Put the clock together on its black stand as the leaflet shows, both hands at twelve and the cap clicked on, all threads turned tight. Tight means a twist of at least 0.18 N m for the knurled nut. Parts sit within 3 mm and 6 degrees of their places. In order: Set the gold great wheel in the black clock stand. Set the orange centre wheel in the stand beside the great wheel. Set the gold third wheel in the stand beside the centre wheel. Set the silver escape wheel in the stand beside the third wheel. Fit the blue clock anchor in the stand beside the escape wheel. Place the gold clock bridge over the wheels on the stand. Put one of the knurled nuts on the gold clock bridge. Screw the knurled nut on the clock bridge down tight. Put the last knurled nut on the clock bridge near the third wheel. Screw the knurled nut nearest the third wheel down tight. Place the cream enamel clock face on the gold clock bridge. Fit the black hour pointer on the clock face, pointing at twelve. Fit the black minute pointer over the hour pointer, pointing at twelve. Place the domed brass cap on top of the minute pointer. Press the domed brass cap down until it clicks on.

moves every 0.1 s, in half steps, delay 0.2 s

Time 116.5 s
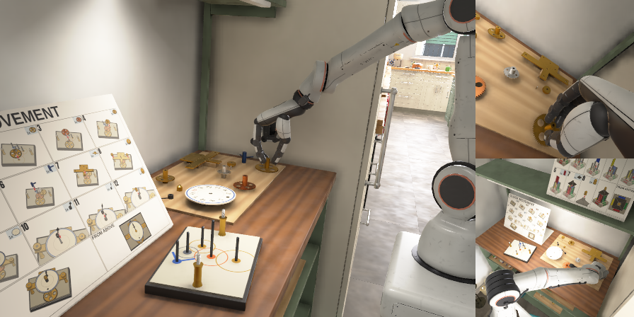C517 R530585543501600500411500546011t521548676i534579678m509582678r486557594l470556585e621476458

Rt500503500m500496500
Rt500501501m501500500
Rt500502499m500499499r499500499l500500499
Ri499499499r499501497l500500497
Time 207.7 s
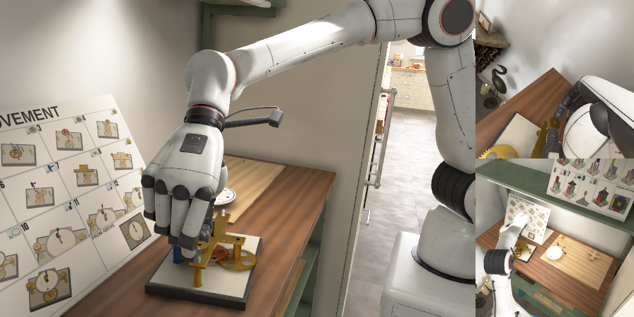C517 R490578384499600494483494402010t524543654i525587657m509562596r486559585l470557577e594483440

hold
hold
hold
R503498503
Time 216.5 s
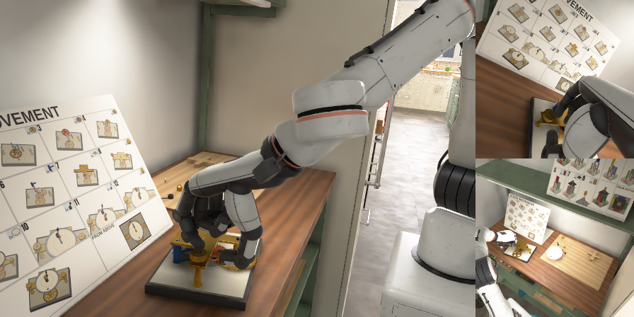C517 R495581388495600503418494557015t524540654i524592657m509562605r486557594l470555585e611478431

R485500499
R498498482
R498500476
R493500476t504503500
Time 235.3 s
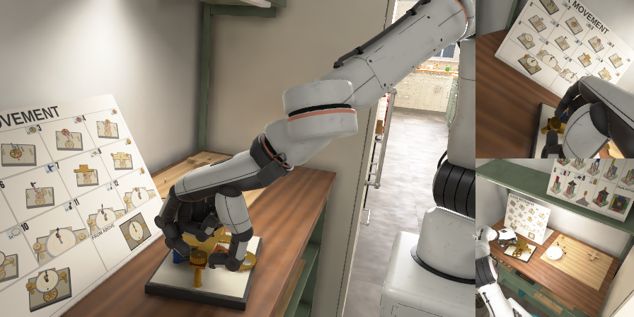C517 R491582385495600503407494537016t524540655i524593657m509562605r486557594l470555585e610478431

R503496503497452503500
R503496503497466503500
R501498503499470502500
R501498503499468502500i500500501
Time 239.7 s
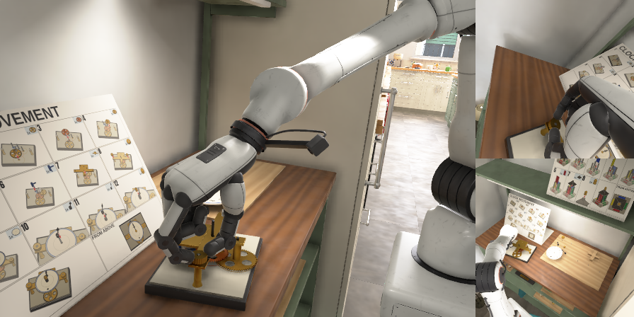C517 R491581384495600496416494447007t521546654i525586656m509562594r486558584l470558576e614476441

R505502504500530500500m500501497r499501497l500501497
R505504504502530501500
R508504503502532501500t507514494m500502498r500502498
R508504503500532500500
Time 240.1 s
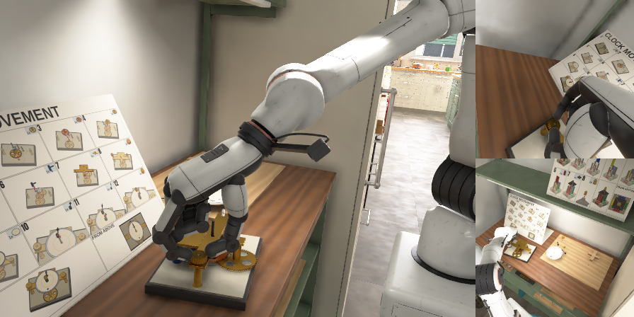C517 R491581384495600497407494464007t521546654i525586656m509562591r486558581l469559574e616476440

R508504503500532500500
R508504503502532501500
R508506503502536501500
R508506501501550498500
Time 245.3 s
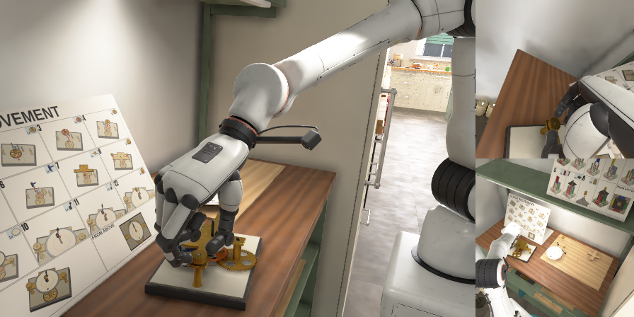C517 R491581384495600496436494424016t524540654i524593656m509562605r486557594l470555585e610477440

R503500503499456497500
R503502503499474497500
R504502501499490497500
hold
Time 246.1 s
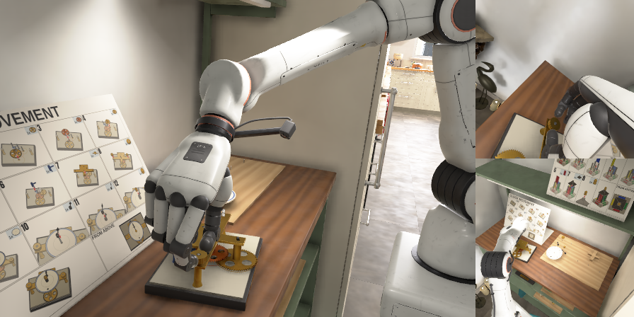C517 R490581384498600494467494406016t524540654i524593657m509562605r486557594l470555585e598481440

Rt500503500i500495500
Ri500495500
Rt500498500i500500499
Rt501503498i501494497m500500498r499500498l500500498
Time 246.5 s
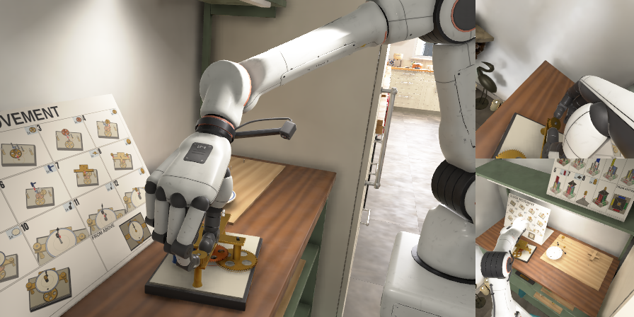C517 R491582384498600494467494406010t524545654i525589657m509562605r486557594l470555585e598481440

Rt501509496i502489494m500499495r499500496l500500496
R503500503t502514494i503485493r500500496l501500496
Rm500500495r500500496l501501496
R503500503500506500500t502514495i503485494m500500495r500500496l501501496
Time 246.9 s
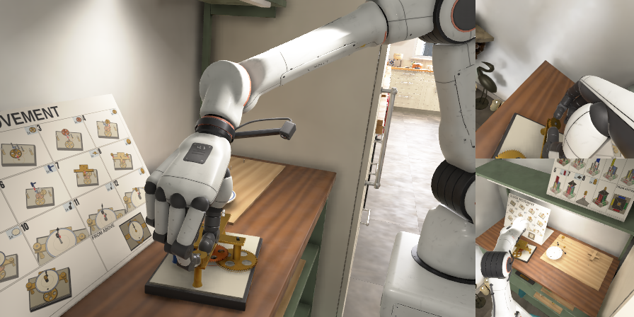C517 R491582384498600494467494406007t524546654i525587656m509561602r486557591l470556582e598481440

R506500502500524500500r500500496
R505500504499540502500m500500496r500501496l500501497
R505500504499548502500i502485493m500500496r500501496l500501497
R505500504499552502500
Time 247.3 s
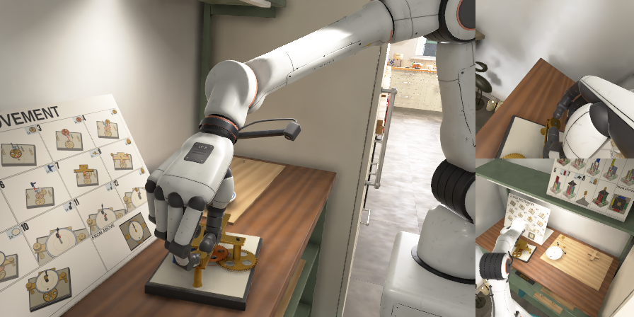C517 R491582384498600494456494410007t523546654i526586656m509561596r486557586l470557577e600480440

R505502504500552500500m500501496r500501496l500501497
R503502503502546501500
R502502505501538503500
R505502504501532503500t507514494m500502498r499502499l500501499
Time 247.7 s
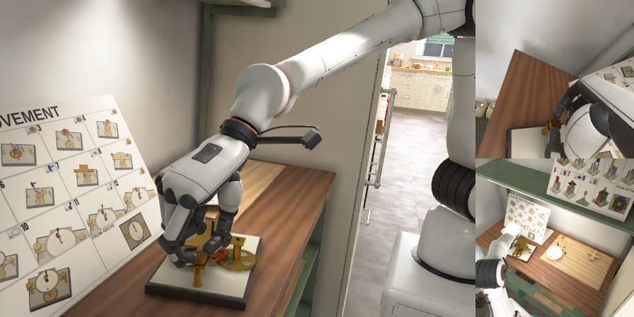C517 R491582384497600495427495432007t520546654i526586656m509562591r486558581l469558574e610477440

R506502502499530502500
R508502503500530500500
R508502503500530500500
R508504503502530501500
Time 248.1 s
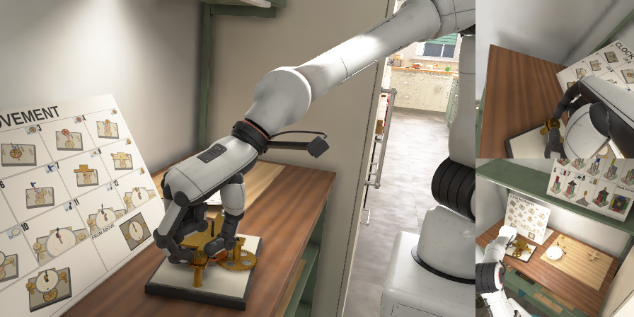C517 R491581385495600496413494452008t521546654i526586656m509564589r486560580l469559572e614476441

R508504503502532501500
R508504501500532500500
R508504501500532500500
R510504501503532499500
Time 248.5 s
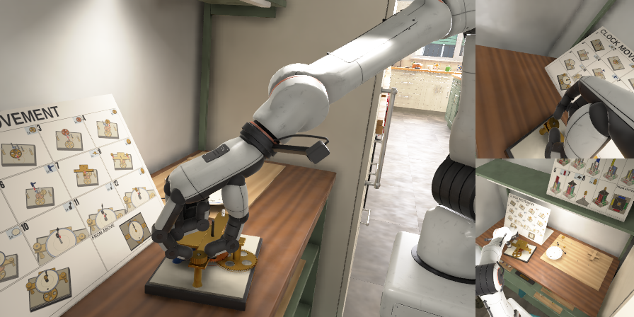C517 R490581385494600498404494472008t521546654i526586655m509564589r486560580l469559572e617476440

R510506501503532499500t509514493i502486494r500501499
R508506501503538499500
R508508501501554498500
R508508501500566500500
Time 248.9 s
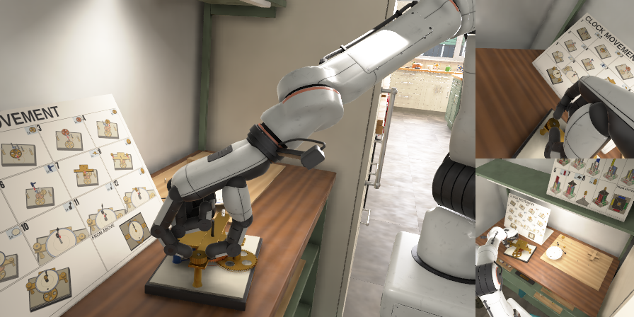C517 R491581385494600499401494492008t522547654i526586656m509564589r486560580l469559572e617476439

R508508501502576501500
R508508496503584499500
R506510496503588497500
R508512496501588496500
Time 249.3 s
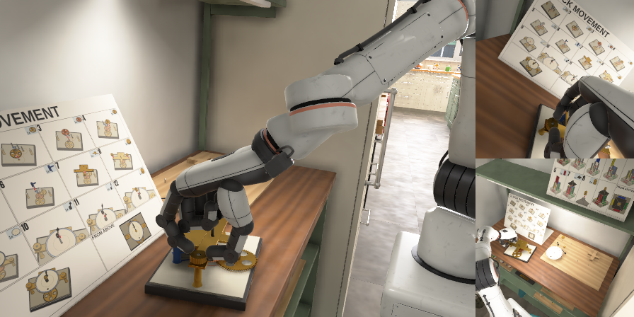C517 R491580385493600501410493544008t522546654i526586656m509564589r486561579l469559572e612477434

R506512496501590496500t504514494
R506512496502588494500
R506512496502582494500
R507512498501566496500
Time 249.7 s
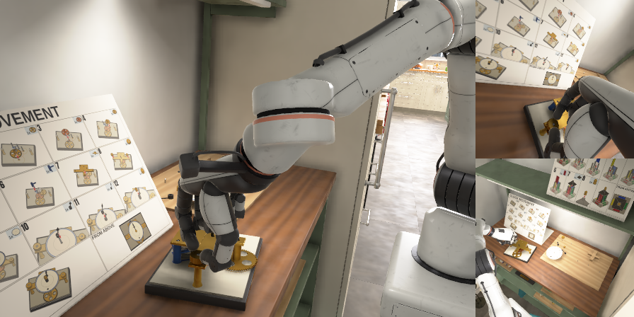C517 R491580385495600505456494589008t520546653i526586656m509564589r486561579l469559572e598485420

R507512498499548496500
R509512499499524496500
hold
hold
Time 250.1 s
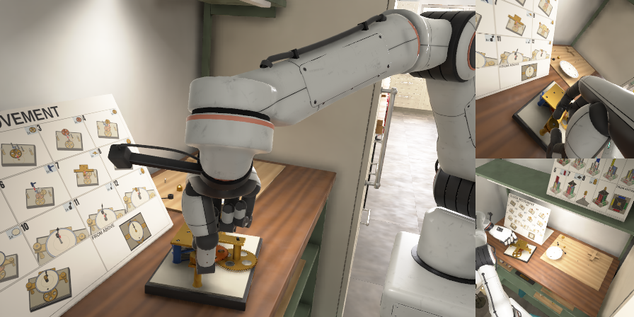C517 R492580384499600506496494600008t518546653i526586656m509564589r486561579l469559572e585495411

Rt506510497i501488495
Rt502504499i500495498
Rt500499500i500501500
hold
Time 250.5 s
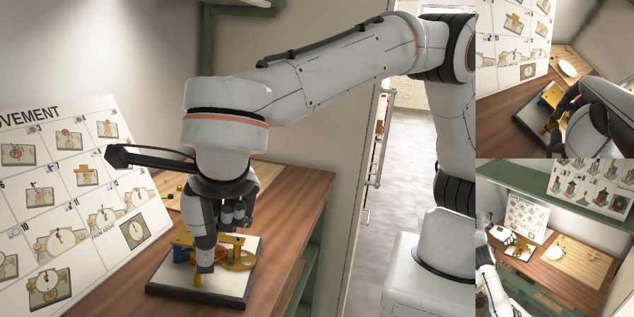C517 R492580384499600506497494600008t518546653i526586656m509564589r486561579l469559572e584496411

Rt500497500i500502500
Rt500497501i500503501
Rt501495501i500505501m500499502r500499501l500499501
Rt504497501i499505501m500499508r500500505l501498505
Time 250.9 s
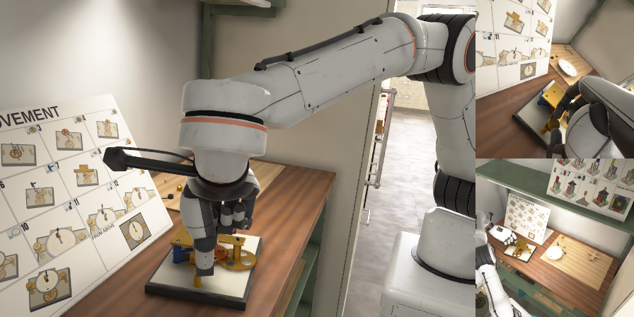C517 R492581384500600506497494600010t518545653i526588655m509564589r486561579l469559572e584496411

Rt504498501i498505501m500497511r500498505l501498504
Rt504499501i499501500m500498511r500498510l501498507
R505500504499498502500i499500500m500499508l500499505
R503500503499482502500t502500500m500501505r500499507l500500504
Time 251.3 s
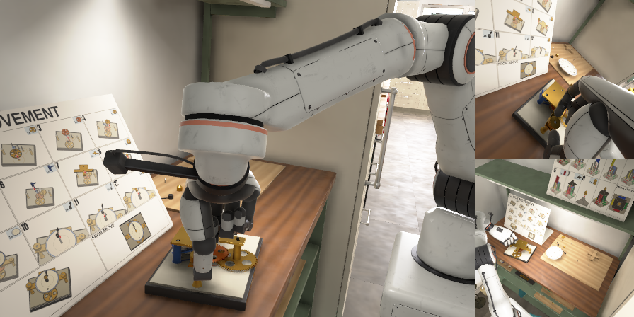C517 R492582384500600506497494600016t522541654i525594657m509562598r486559585l469557576e584496410

R503500503500460500500t501500500l501500502
R505498504500438500500r500499502l501500502
R505498504499422502500l501500502
R503496503499414502500l500500502
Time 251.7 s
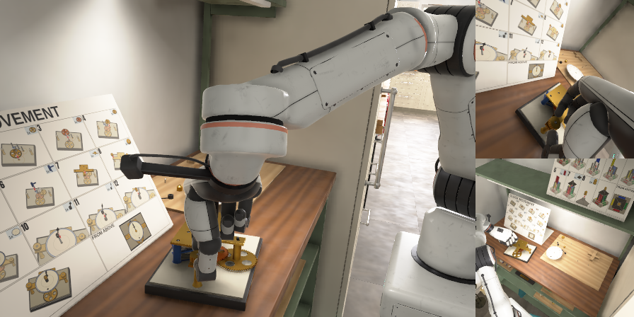C517 R492582384499600506477494597016t524540654i524594657m509562605r486557593l469556582e588493413

R503498503501414503500m500500501l500499502
R503498503499412504500
R503498503499414504500
R503496503499418504500l501500500
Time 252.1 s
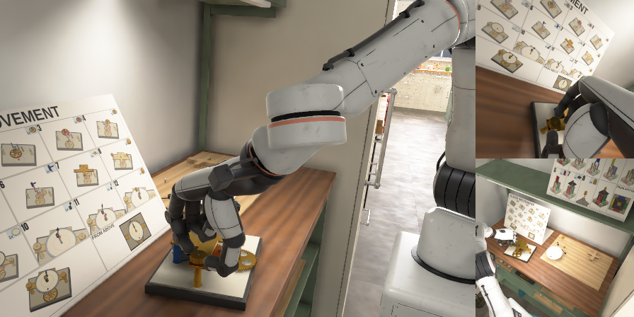C517 R492582385496600505424494564016t524540655i524594657m509562605r486557594l469556584e602482424

R503496503497426501500
R503496503497432501500
R501496504497446503500
R501496504497462503500
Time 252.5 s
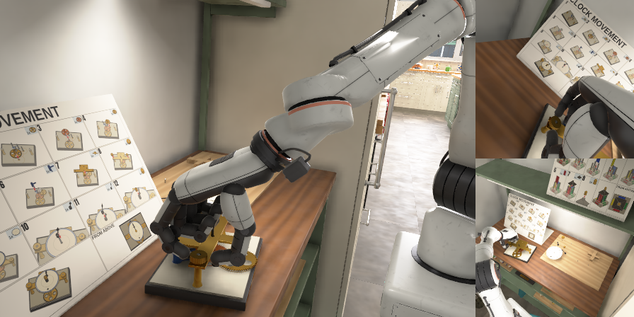C517 R492582385495600502401495511016t524540655i524594657m509562605r486557594l470556585e614477436

R501498503497468501500
R503498503497470501500
R501498503497470501500
R501498503499472502500
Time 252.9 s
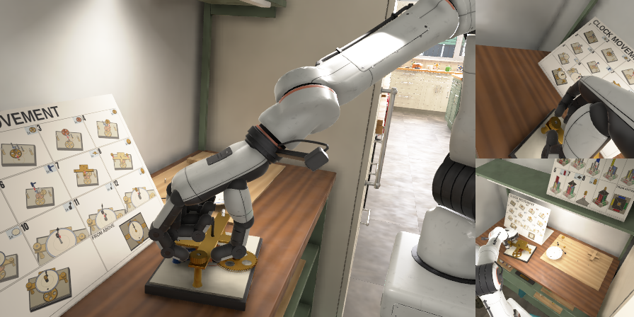C517 R491582385495600500402495480016t524540655i524594657m509562605r486557594l470556585e617476439

R501500503499472502500
R501500503498470499500
R501500503498470499500
R502500501498470499500
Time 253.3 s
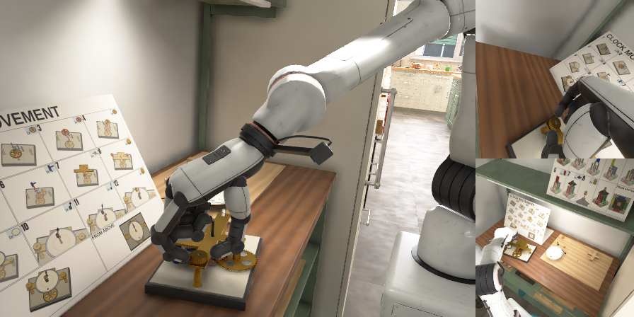C517 R491582385494600498409494460016t524540655i524594657m509562605r486557594l470556585e616476440

R502498501498472499500
R502498501498472499500
R503500503500464500500
R501502503500454500500
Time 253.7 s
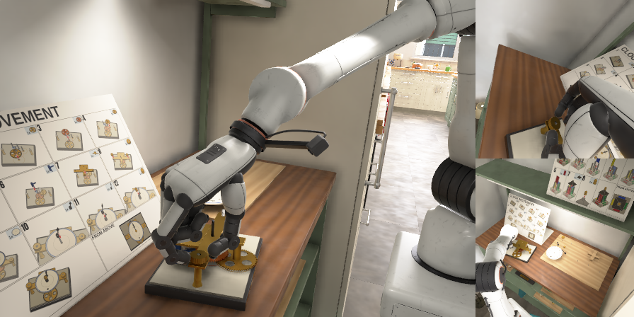C517 R491582385495600497420494441016t524540655i524594657m509562605r486557594l470556585e614476441

R500500500498450499500
R502500501498450499500
R504500501498450499500
R504500501498458499500
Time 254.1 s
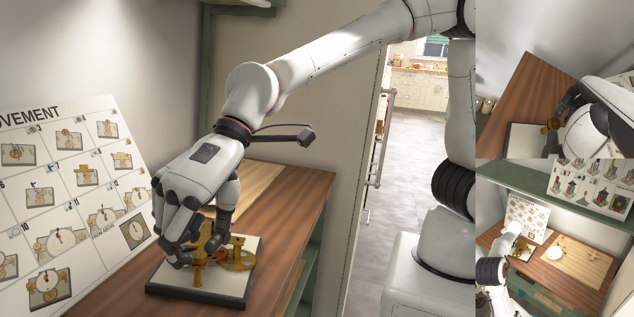C517 R491582384496600496444494417016t524540655i524594657m509562605r486557594l470556585e607478440

R501502503499476497500
R503502503499492497500
R504500501
hold
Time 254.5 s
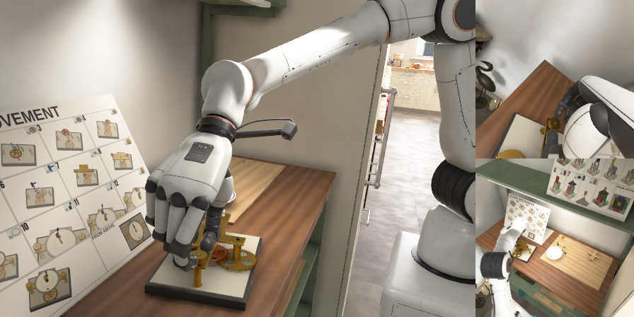C517 R490582384497600494466494406016t524540655i524594657m509562605r486557594l470556585e599481440

hold
Rt500501500i500499500
Rt501505500i501495500
hold
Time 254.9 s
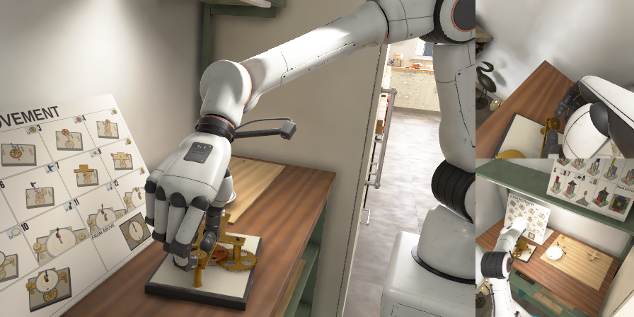C517 R490582384498600494467494406016t524540655i524594657m509562605r486557594l470556585e598481440

Ri500495500
Ri501495500
Rt500497500i500499499
Rt500503498i501494497m500500497r500501498l500500498
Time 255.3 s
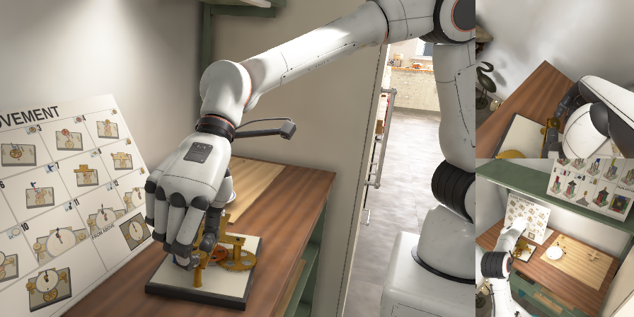C517 R490582384498600494467494406010t525545655i525589657m509562605r486557594l470556585e598481440

Rt501510496i502488494m500499495r500500496l500500496
Rt501514494i502485493r500500496l501501496
Rt501512495m500500495r500500496l501501496
Rt501514494i503485493m500500495r500500496l501501496
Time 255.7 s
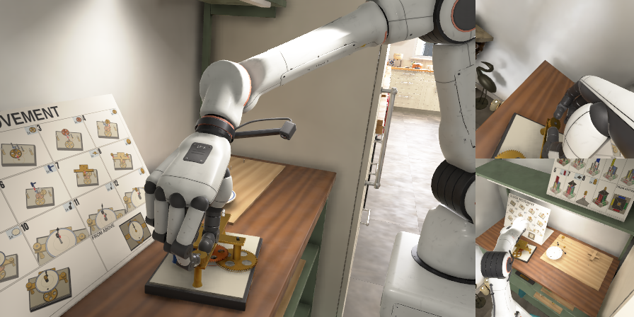C517 R490582384498600494467494406007t525545654i525587656m509561602r486557591l470556582e598481440

R506500502500514500500r500501496
R505500504500534500500m500500496r500501496l500501497
R505500504500546500500m500500496r499501496l500501497
R505500504499552502500
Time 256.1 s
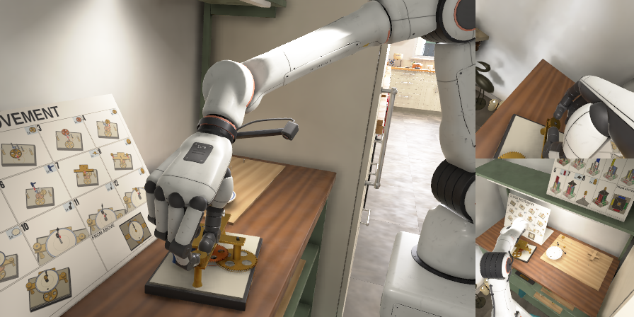C517 R491582384498600494459494409007t524546654i526586656m509561596r486557586l470557577e599480440

R505502504499552502500t505514494m500501496r499501497l500501497
R505502504501550503500
R505502504501542503500m500502498r500502498l500501498
R505502504499534502500
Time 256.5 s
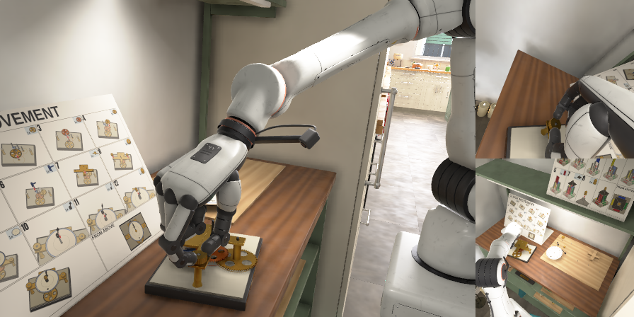C517 R491582384497600495429494430007t520546654i526586656m509562591r486558581l469559574e609477440

R506502502500530500500
R508502503502530501500t507514494m500501499r500502499
R508504503502530501500
R508504503500530500500
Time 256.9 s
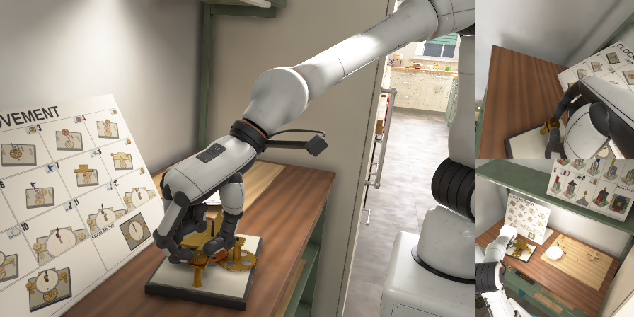C517 R490581384495600496414494450007t520546654i526586656m509564590r486560580l469559572e614476441

R508504501500532500500
R508504501502532501500
R508504503502532501500t509514494
R508506501500532500500
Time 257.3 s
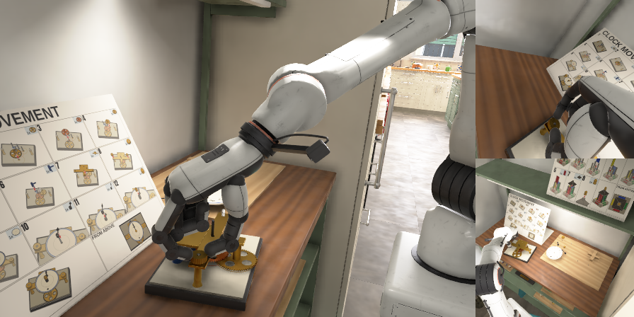C517 R491581385495600498405494470008t520546654i526586656m509564589r486561580l469559572e616476440

R509506499500530500500t509514494i501486495
R509506499503536499500
R510508501503550499500
R508508501502562501500
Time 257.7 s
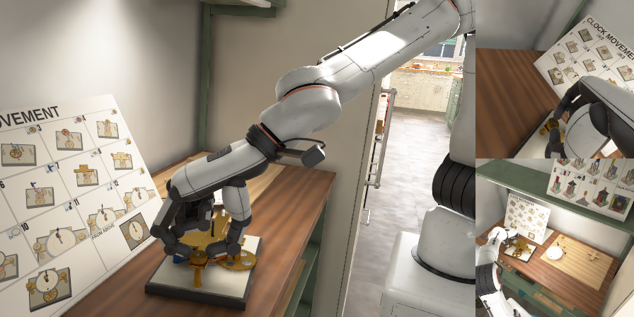C517 R491581385494600499401494492008t522546654i525586656m509564589r486561580l469559572e617476439

R508510501500572500500
R507510498501582498500
R506512496503588497500
R506512494503588497500t504514494i502486493
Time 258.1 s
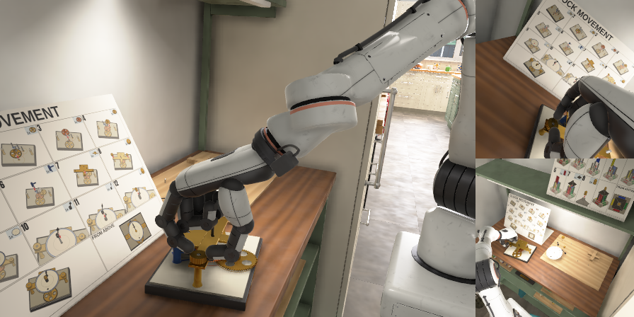C517 R491580386493600501408494539008t522546654i525585656m509564589r486561580l469559572e613477434

R506512494501578496500
R506512496501564496500
R506512496501540496500
R505512498501518496500
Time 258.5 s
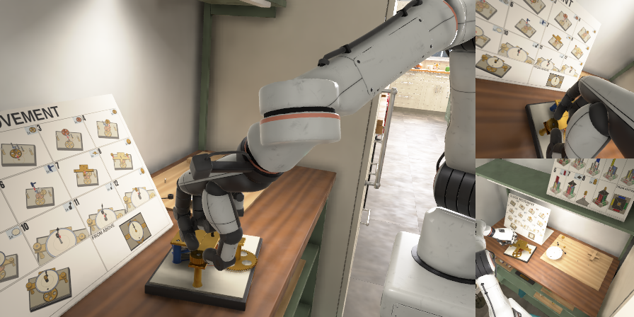C517 R491580385495600504446494584007t518546654i525585656m509564589r486561580l469559572e600483422

R505512498501506498500
hold
Rt509513495i503487494
Rt504506498i501494498
